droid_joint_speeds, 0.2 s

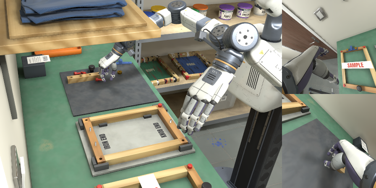R joints 52 93 -67 100 79 -39 17, 489 -537 58, 0 1 -100, 100 -7 0, 10, tips 16 29 124, 15 64 126, 7 44 74, -10 40 66, -21 39 59. L joints 110 41 -71 84 71 -102 50, 611 254 412, 0 0 -100, -97 -24 0, 96, tips 15 12 123, 21 -106 124, 4 -106 125, -13 -107 122, -28 -104 102. Torso joints 629. Base. Camera 1096 750 924, -44 -70 -56, -86 50 5

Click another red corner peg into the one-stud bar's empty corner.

[0.01, -0.23, 0.09, -0.28, -0.86, -0.46, 1.46, 0.89, 0.000, 0.000, 0.000, 0.000, 0.000, 0.000, 0.000, 0.000, 0.000, 0.000, 0.000, 0.000, 0.000, 0.000, 0.000, 0.00, 0.00, 0.00, 0.00, 0.00, 0.00, 0.00, 0.00, 0.000, 0.000, 0.000, 0.000, 0.000, 0.000, 0.000, 0.000, 0.000, 0.000, 0.000, 0.000, 0.000, 0.000, 0.000, 0.000, 0.000, 0.000, 0.00]
